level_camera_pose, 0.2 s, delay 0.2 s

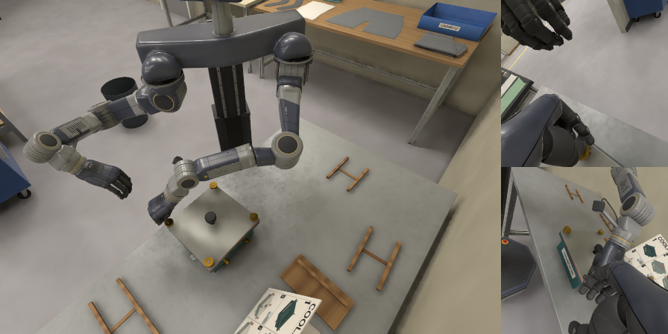R -469 675 500, -1 100 0, 100 1 -4, 40, tips 15 19 124, 21 74 126, 4 74 125, -13 75 122, -28 76 109. L -332 785 456, -1 100 0, 97 1 25, 0, tips 10 -52 118, 19 -45 122, 6 -44 74, -10 -40 66, -21 -39 60. Base. Camera 916, -4 76 65, 100 5 0
R383669375499600500600501496040t500500500i500500500m500500500r500500500l500500500 L417696364499600500597501525000t500500500i500500500m500500500r500500500l500500500 B500500500

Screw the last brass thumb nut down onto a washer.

R383669375499600500600501495040i500499500 L417695364500600500597500526030t504537506i499469505
